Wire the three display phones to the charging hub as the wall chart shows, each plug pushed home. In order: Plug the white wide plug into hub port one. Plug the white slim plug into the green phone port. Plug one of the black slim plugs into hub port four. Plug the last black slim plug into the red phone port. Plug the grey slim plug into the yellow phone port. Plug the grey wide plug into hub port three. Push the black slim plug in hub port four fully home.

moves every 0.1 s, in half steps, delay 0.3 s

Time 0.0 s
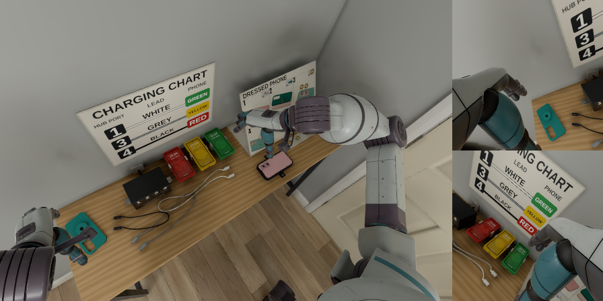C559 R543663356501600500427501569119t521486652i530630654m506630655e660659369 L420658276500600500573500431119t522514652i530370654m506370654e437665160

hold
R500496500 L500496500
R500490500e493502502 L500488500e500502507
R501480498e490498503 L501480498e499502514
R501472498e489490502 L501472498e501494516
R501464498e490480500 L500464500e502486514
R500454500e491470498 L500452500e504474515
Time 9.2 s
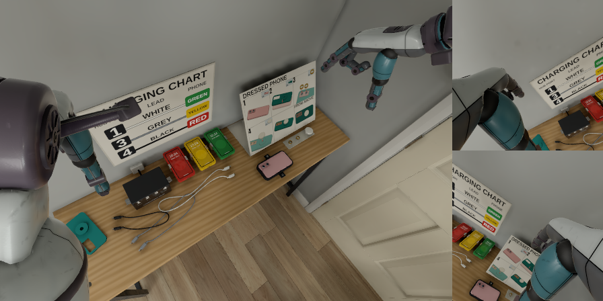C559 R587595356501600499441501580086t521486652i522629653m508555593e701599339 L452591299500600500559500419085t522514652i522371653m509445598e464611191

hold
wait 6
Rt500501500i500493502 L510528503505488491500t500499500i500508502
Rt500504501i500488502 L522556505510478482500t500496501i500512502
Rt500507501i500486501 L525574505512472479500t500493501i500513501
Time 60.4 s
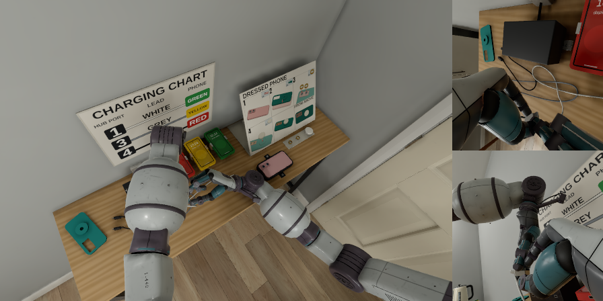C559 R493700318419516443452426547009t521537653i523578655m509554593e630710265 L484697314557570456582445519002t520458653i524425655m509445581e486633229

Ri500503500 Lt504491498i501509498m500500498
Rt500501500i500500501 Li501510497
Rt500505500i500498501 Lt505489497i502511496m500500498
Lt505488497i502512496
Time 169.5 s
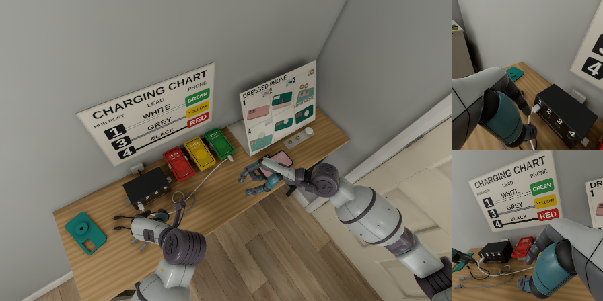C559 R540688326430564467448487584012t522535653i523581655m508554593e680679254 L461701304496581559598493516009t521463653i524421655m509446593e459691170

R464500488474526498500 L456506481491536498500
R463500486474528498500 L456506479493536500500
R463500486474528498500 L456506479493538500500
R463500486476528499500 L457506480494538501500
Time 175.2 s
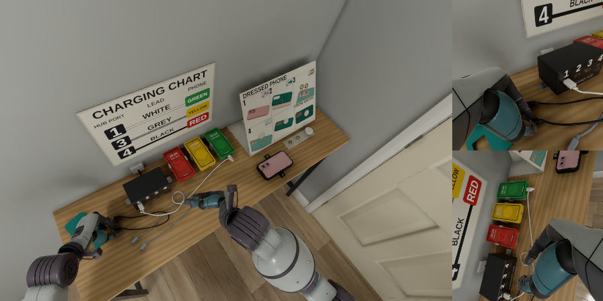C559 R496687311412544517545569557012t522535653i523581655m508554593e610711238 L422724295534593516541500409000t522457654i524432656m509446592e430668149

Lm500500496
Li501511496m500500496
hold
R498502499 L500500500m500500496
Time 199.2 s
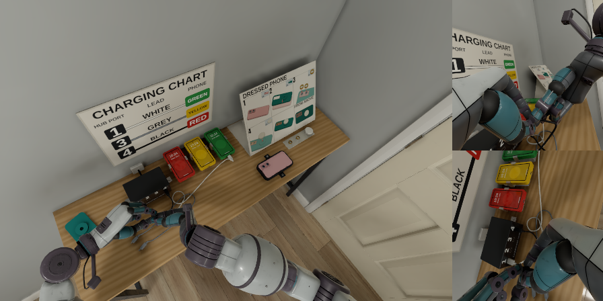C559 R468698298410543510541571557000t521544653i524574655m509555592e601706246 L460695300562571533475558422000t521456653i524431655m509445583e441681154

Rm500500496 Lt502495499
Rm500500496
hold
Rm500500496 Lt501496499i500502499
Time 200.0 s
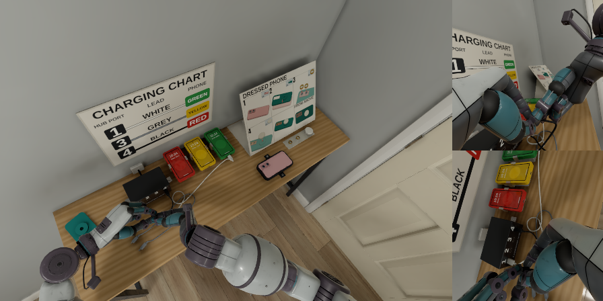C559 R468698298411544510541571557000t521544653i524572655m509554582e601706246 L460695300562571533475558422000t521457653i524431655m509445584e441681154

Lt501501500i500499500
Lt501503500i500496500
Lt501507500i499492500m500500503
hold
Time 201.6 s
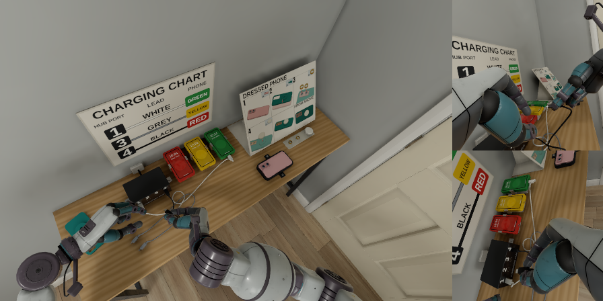C559 R481689299418549530556557560000t521544653i524572655m509555579e604706247 L453687296562572533476557421008t522462653i524422655m509445592e437676151

R531538549521520479500e489520461 L497514480476472499500
R526558558521520479500e494514472 L497518480476472499500
R518568565520522480500e496502495 L496518482477470500500
R516574568519522479500e491502495 L495520484479470501500
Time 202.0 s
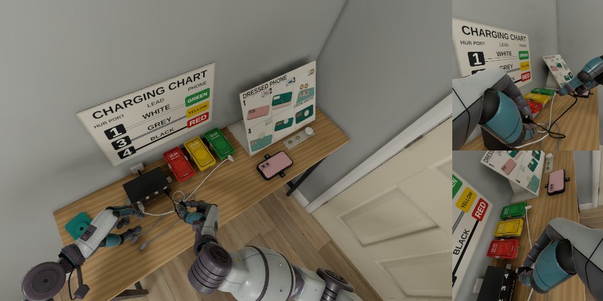C559 R490690307430553548570540559000t522544653i524572655m509556578e605706247 L452690293557576530490543410008t522462653i523422655m509445593e432672144

R508572565517518481500e480502493 L496516482480468500500
R501572554516516482500e477498497 L497518480480468500500
R493564545514514485500e471492505 L497516480481468498500
R489554534511512489500e468492506 L498516483483468499500
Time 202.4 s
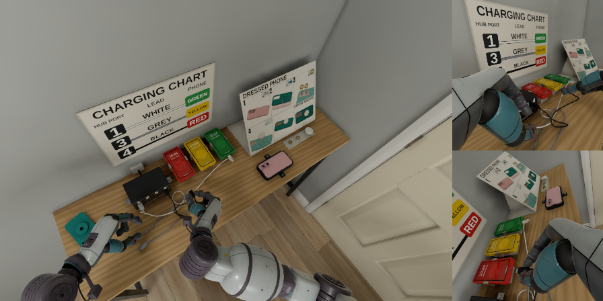C559 R495702320444554563582523553000t522545653i524573655m509556578e604708244 L451694289551581529508529405008t522462653i523422655m509445593e426664136

R493536520506508492500 L496520482483466499500
R497514508 L499520482484466501500
L499516482486464502500
L499516482486464502500
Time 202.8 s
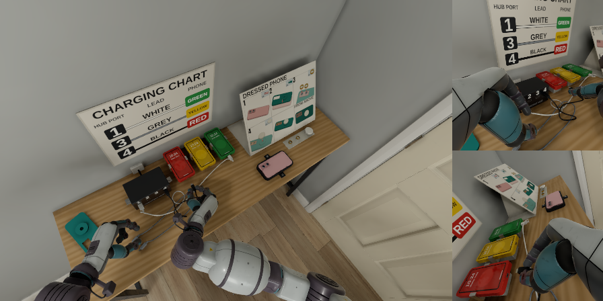C559 R494716330457553573588509546000t522545653i524573655m509556578e598707244 L450698285545584529531516406008t522462653i523422655m509445593e424661131

L499520482486464502500
L498520483489464501500
L498522483490464503500
L499524482490464503500
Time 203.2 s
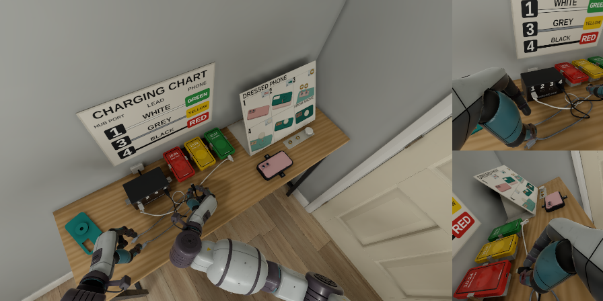C559 R494718331459553574589507544000t522545653i524573655m509556578e597706244 L449702281536588531557505418008t522462653i523422655m509445593e426665128

L499524482490464503500
L499526482490464503500e522528514
L501526483491462505500e522528517
L499526484492464507500
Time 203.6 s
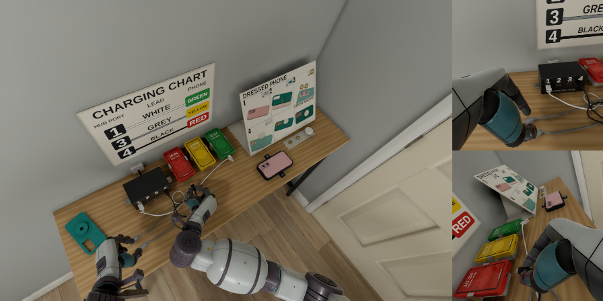C559 R494718331459553574589507545000t522545653i524573655m509556578e597707244 L448707277527590534576501435008t522462653i523422655m509445593e430672128

L503518490495478504500
L501508496
hold
hold
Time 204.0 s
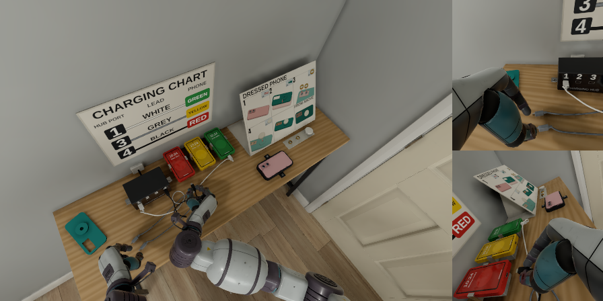C559 R494718331459553574589507544000t522545653i524573655m509556578e597706244 L447712274516592535590501457008t522462653i523422655m509445593e435678131

hold
hold
R494504511499496502500t501514495i502486495
R487508523498494503500t501515495i502485495
R487510530498492503500t502515495
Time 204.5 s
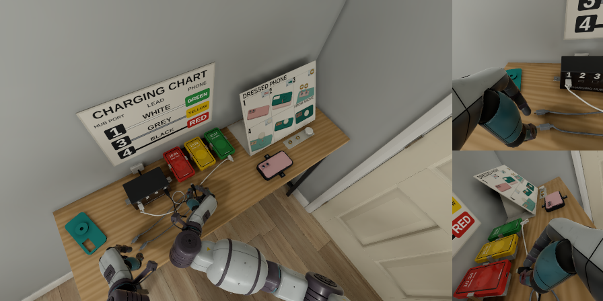C559 R494718331459553574589507544000t522545653i524573655m509556578e597706244 L447712273515593535591501458008t522462653i523422655m509445593e436679131

R486510527496492502500
R492506517
R498500506500498500500
R501500498
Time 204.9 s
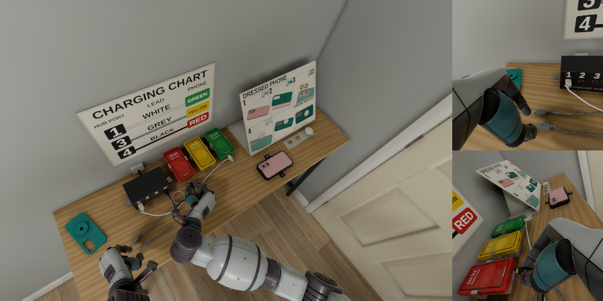C559 R492719335456554572588509548000t521545653i524573655m509556578e596706245 L447712273515593535591501458008t522462653i523422655m509445593e436679131

hold
hold
hold
R498500503500502500500
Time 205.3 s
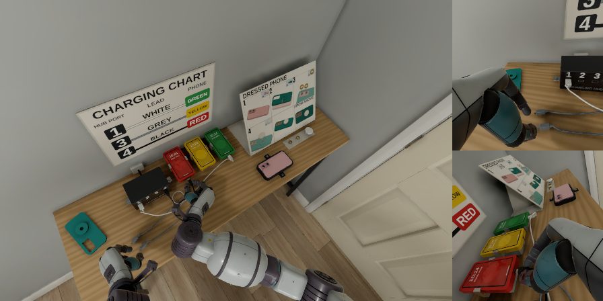C559 R491720337454554570586509549000t521545653i524573655m509556578e596705246 L447712274515593535591501458008t522462653i523422655m509445593e436679131

R497500508500504500500
R495500506
R495500506
R495500509
R494500511
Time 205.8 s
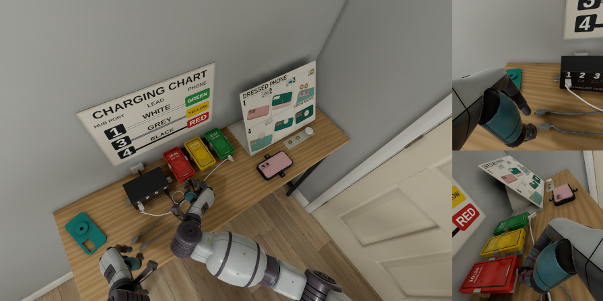C559 R491720338455554571587509548000t521545653i524573655m509556578e595705246 L447712273515593535591501458008t522462653i523422655m509445593e436679131

R493500510
hold
hold
R497502508
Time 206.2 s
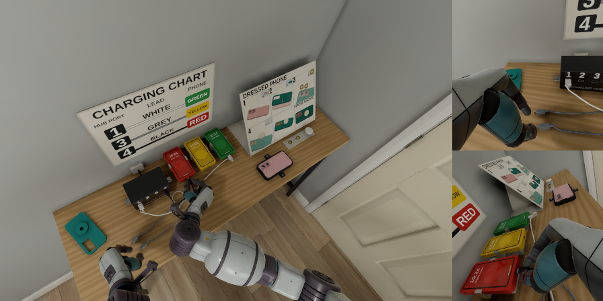C559 R490720338455554571587509548000t520545653i524573655m509556578e594704246 L447712273515593535591501458008t522462653i523422655m509445593e436679131

hold
R494502508502502501500
R493502510503504502500
R490502513503504502500e488494509
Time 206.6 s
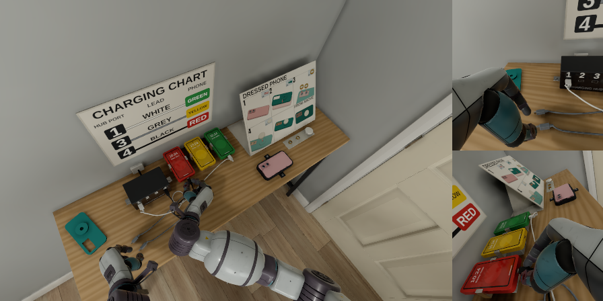C559 R490720339455554571587509548000t520546653i524573655m509556578e594704246 L447712273515593535591501458008t522462653i523422655m509445593e436679131

R489502514
R491502515500500500500
Rt506513496
hold
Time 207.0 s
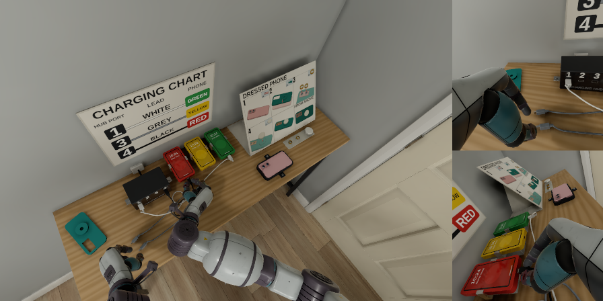C559 R490720339456553573588510546000t520546653i524573655m509556578e592704246 L447712273515593535591501458008t522462653i523422655m509445593e436679131

hold
hold
hold
hold
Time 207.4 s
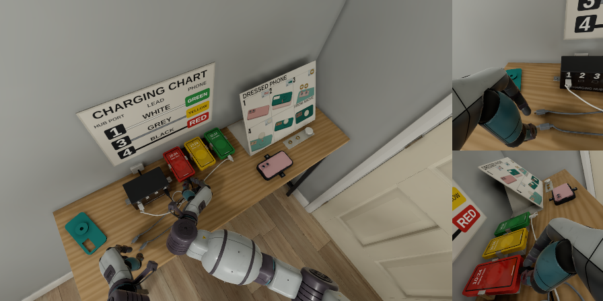C559 R489720340456553573588510546000t520546653i524573655m509556578e592704247 L447712273515593535591501458008t522462653i523422655m509445593e436679132

hold
R497504508
R499504504
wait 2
R498502503
hold
Rt504510497i502488496
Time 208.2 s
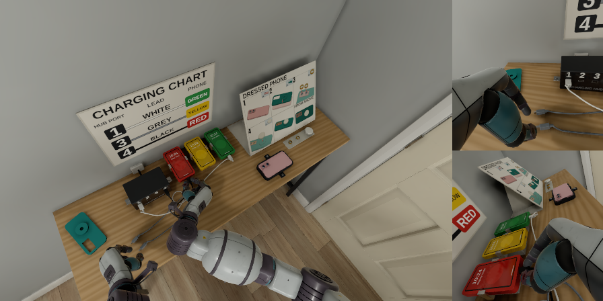C559 R489720340456553573588510546000t520546653i524573655m509556578e592704247 L447712273515593535591501458008t522462653i523422655m509445593e436679131

Rt501503499i500496499
Rt500499500i500501500
hold
Rt500499500i500501500
R500502500
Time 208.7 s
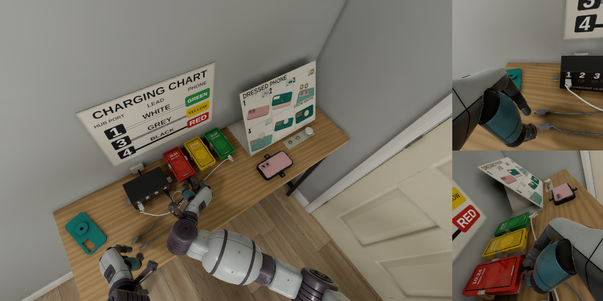C559 R489720340456553573588510546000t520545653i524574655m509556578e592704247 L447712273515593535591501458008t522462653i523422655m509445593e436679132

R501498498t501498500i500502500
R506482492
R512464484t500499500
R520448467499498502500t500496500i499503500m500499505
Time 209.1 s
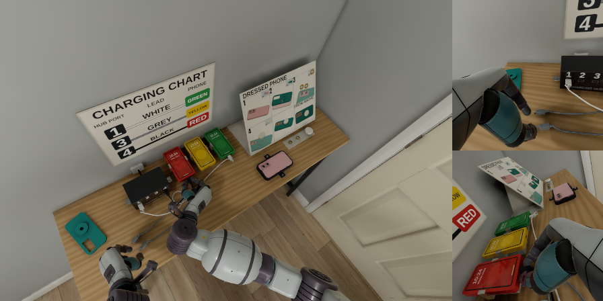C559 R489720340456553573588510546002t520543653i524575655m509556578e592704247 L447712274515593535591501458008t522462653i523422655m509445593e436679131

R527442452495496504500t500494500i499504499m500500506e534510496
R520450445489488511500t501494500m500499505e542512492
R508464443484482518500i500502500m500497506e542514485
R501474446480478520500m500498506
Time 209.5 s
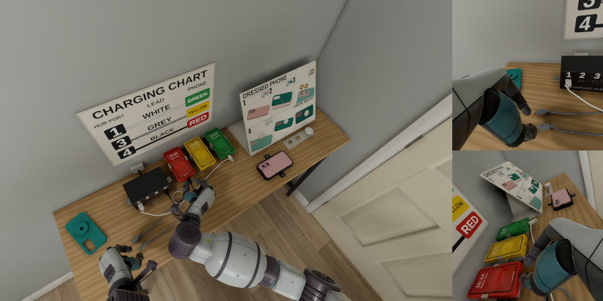C559 R492712335455553572588511547006t520540653i523578655m509555581e594705246 L447712274515593535591501458008t522462653i523422655m509445593e436679131

R498474443477476520500m500500503
R498474443477476520500m499500503
R498474443477476520500m499500503e533512483
R500474444477476520500m500500503e534510486
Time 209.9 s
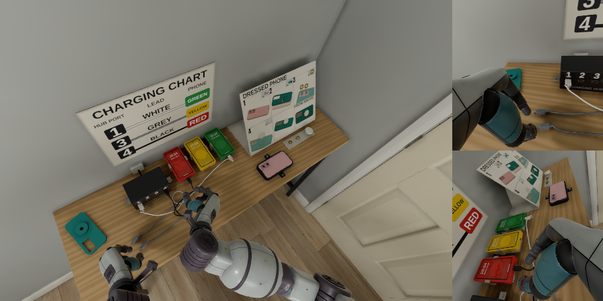C559 R493704322440555558579528555011t521536653i523581655m509553589e603708243 L447712273515593535591501458008t522462653i523422655m509445593e436679131

R499474446476476522500m500501502e531510483
R499478446476476522500m500501502e527510481
R497478448480476520500
R498486466486484512500
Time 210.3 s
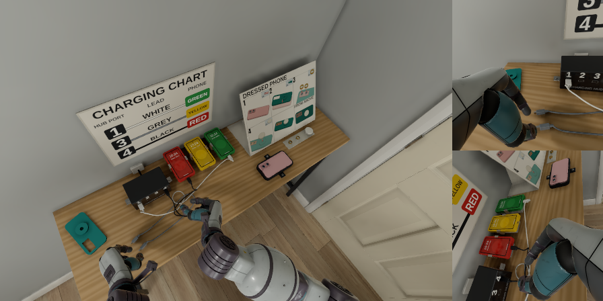C559 R492699310425553540565546561011t521536653i523581655m508553591e609710239 L447712273515593535591501458008t522462653i523422655m509445593e436679131

hold
hold
hold
hold
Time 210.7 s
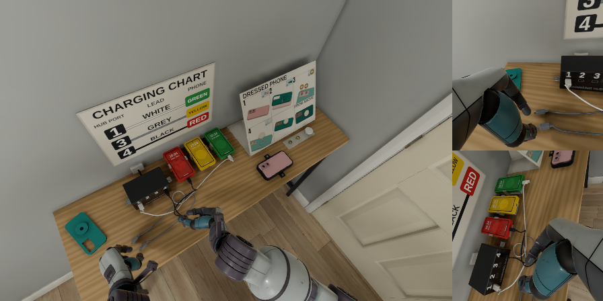C559 R491695299414547521548562561012t521536653i523581655m508554593e614712235 L447712273515593535591501458008t522462653i523422655m509445593e436679131

hold
L489510521
L475522542500502500500
L473528548500504500500
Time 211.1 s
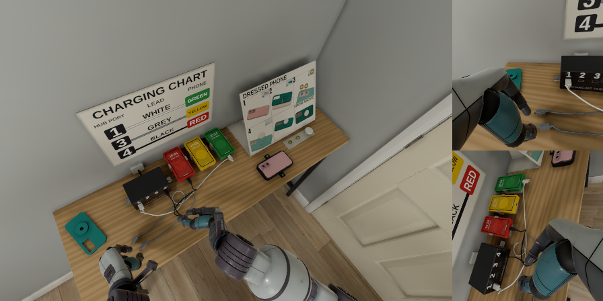C559 R491695300414547520548562561012t521536653i523581655m508554593e614712235 L447712274515593535591501458008t522462653i523422655m509445593e436679131

L477526540
L485524526e502502517
L493524512
L496526505
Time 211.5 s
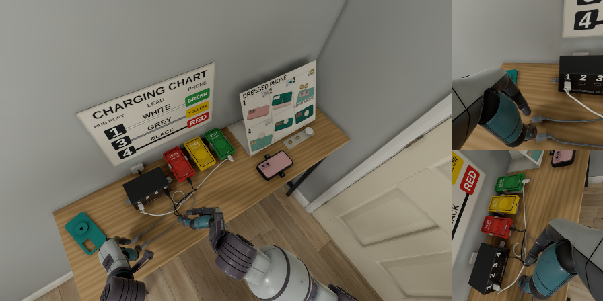C559 R491695300414547520548562561012t521536653i523581655m508554593e614712235 L443717281516593534590500456008t522462653i523422655m509445593e437680136

L499526502500502500500
L500518500
hold
hold
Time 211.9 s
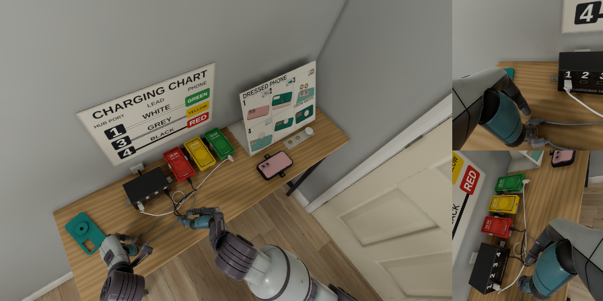C559 R491695299414547520548562561012t521536653i523581655m508554593e614712236 L441722284516593534590501456008t522462653i523422655m509445593e438681139

hold
L500504500
L500508500
hold
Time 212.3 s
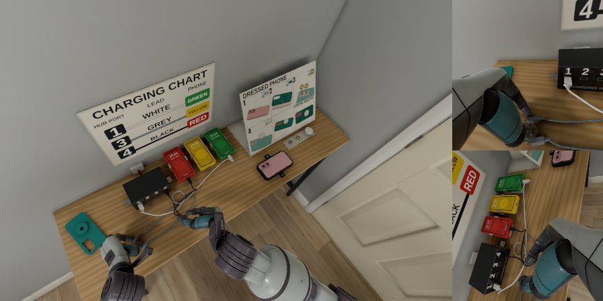C559 R491695300414547520548562561012t521536653i523581655m508554593e614712236 L441724284516593534589501455008t522462653i523422655m509445593e438681139

hold
hold
L500506500t500499500
L500510500
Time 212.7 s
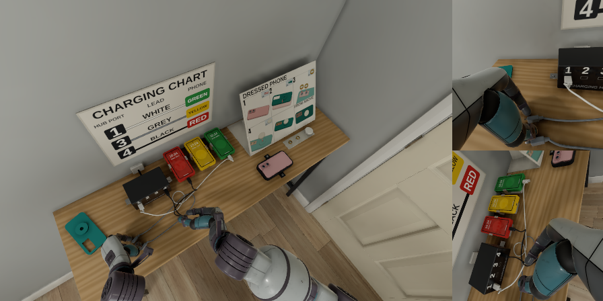C559 R491695299414547520548562561012t521536653i523581655m508554593e614712236 L441724284516593534589501455008t522462653i523422655m509445593e439682139

hold
Lt499500500
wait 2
L496506505t498501500
L495502506t498499500i500502500
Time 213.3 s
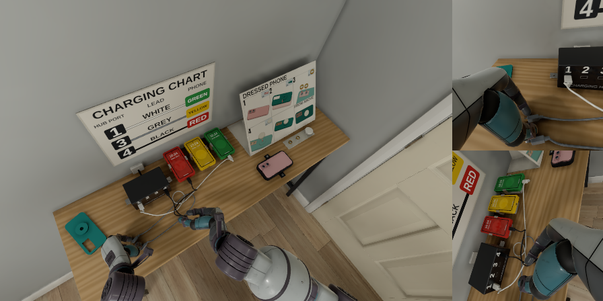C559 R491695299414547520548562561012t521536653i523581655m508554593e614712235 L442724284517593534589500455007t522461653i523422655m509445593e439682139

Lt499495500i500505500
hold
Lt500494500i501505500
Lt500494500i501505500
Lt500494500i501505500
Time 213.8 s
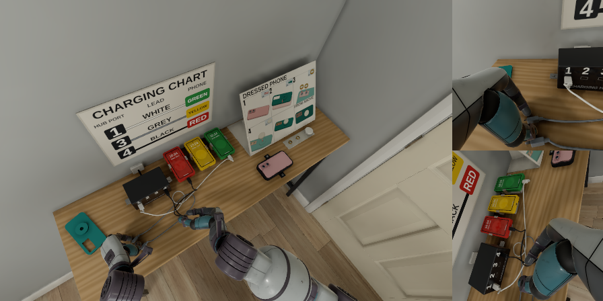C559 R491695299414547520548562561012t521536653i523581655m508554593e614712236 L441724284517593534589500455008t521462653i523423655m509445593e439682139

Lt499494499i500505500
Lt499496499i500503499
Lt500494497i501506497m500500498
Lt501490497i502510496m500501496
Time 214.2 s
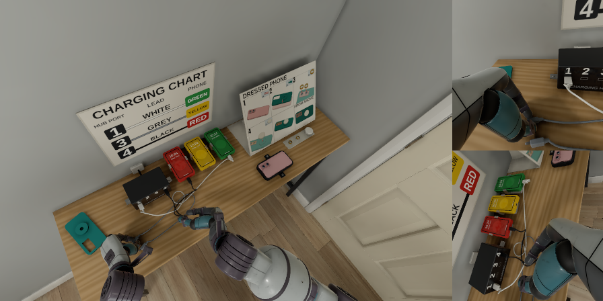C559 R491695299414547520548562562012t521536653i523581655m508554593e614712236 L441724284517593534589500455000t522456654i524429655m509445593e439682139

Lt500490497
Lm500500496
Lm500500496
Lm500500496
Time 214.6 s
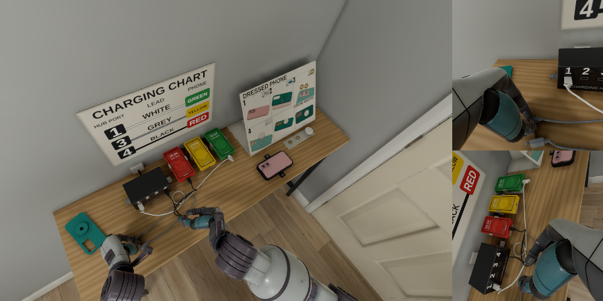C559 R491695300414547520548562561012t521536653i523581655m508554593e614712236 L441724284516593534589500455000t522455653i524430655m509446591e439682139

Lm500500496
L497502500
L497494500m500500496
L499486502
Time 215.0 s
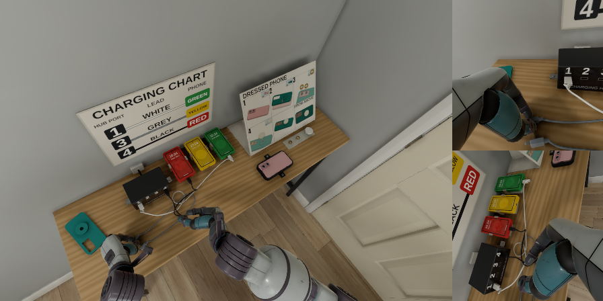C559 R491695300414547520548562561012t521536653i523581655m508554593e614712236 L441724284516593534589500455000t522455653i525430655m509446586e439682139

L500480500t501492498i501508498m500500497
L500482500t501495499i501505499m500499498
L500488500t500496499i500504499m500499500
Lm500499502
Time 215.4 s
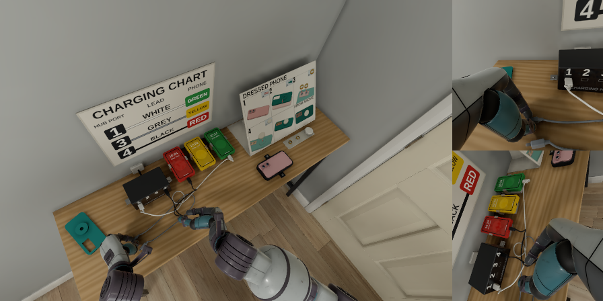C559 R491695300414547520548562561012t521536653i523581655m508554593e614712236 L441724284516593534589501455000t522454653i525430655m509446582e439681139

Lm500500503
hold
R498500499 L500496500500502500500
R498498493498500503500 L502484501501514498500
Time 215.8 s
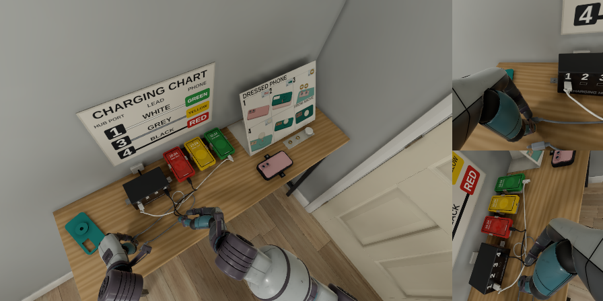C559 R491695300414547520548562561012t521536653i523581655m508554593e614712236 L441720284516593534589501455000t522455654i524430655m509445581e438681139

R496498489494500505500 L502470504505528496500e472468484
R495498486494500505500 L502464504508534496500t501495498i501505498m500500501e466460479
R495498486492500504500 L503464502508536496500t501494498i501506498
R495498486492500504500 L508470503508536496500t501493498i501507498m500500499
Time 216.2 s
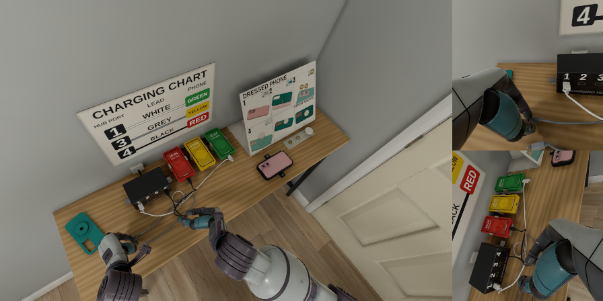C559 R491695299414546520548563561012t521536653i523581655m508554593e614713235 L441719285518593533588500452000t521455654i524430655m509445583e437680139

R494496488491500505500 L508470506510536497500t501492498m500500497
R495498486492500504500 L508476506510536497500i501508497
R495498486494498505500 L509478505511536496500t501491497i501509497m500499497
R495496486494498505500e505498504 L510482503512536497500
